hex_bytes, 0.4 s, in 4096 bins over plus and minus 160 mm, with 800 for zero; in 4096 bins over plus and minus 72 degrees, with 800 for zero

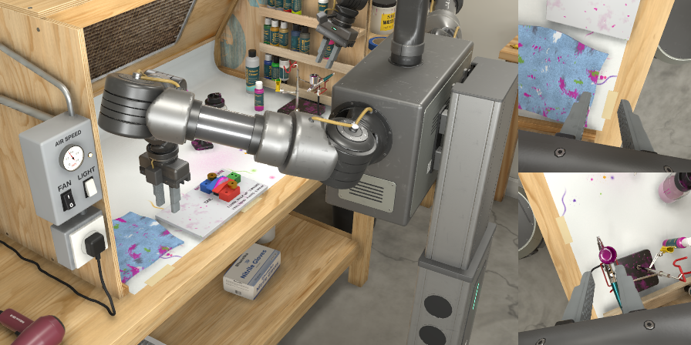R 188 780 1847, -34 94 -5, -72 -23 65, 28. L -214 880 1262, 0 100 0, 81 0 -58, 35. Base. Camera 1025, 0 53 85, 100 1 0

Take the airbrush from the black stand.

7A57EA7EC801801796BFA8048007FF800800800ADF800800800
